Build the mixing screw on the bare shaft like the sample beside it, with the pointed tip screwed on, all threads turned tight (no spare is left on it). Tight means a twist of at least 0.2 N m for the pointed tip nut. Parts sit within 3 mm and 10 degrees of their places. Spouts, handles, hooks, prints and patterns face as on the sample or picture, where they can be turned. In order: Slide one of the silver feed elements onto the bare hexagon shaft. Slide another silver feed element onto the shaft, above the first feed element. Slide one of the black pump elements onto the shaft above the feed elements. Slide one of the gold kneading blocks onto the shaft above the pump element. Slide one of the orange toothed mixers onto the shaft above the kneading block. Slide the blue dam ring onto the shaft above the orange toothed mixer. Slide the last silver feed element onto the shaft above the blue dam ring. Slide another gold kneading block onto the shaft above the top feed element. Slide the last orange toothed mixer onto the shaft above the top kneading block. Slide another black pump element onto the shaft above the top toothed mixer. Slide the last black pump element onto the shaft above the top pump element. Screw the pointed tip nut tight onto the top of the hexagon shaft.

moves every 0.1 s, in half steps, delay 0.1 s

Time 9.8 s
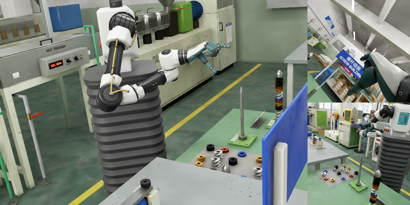C519 R561585600579555473556417494072t515488623i516605624m506544574r490540566l479539560e445603577

R451616441580552525500
R440614453573554524500
R436604463563552520500
R434598471556552519500
R433590479547550519500
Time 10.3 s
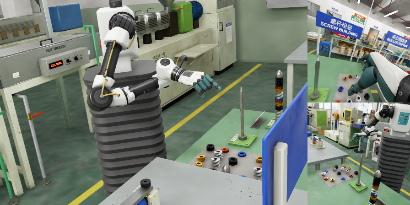C519 R546615587556582490548457423072t515488623i516605624m506544574r490540566l479539560e434605585

R436576487540546518500
R439566493533542517500
R443554497527536514500
R449546499522532512500
R458534502517526511500
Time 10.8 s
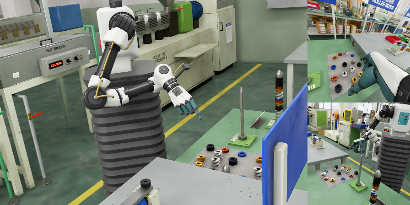C519 R527635584542591500515493401072t515488623i516605624m506544574r490540566l479539560e426606593

R470526503512518508500
R480516504507512507500
R490508502
R497500503501502501500
hold
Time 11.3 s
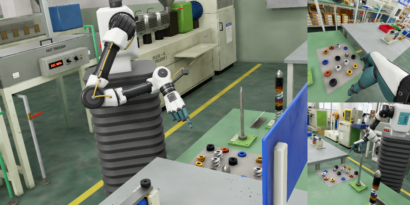C519 R522640584538593502505500400072t515488623i516605624m506544574r490540566l479539560e424605594

hold
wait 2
R504498504
R505496507
hold
hold
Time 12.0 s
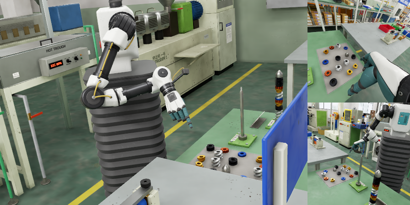C519 R522639584538593502505500400072t515488623i516605624m506544574r490540566l479539560e424606595

hold
R520516496499498501500t500511501i499489501
R538536489499494501500
R557558482500488503500t500513501i500487501
R567568478500486503500t500512500i500487500
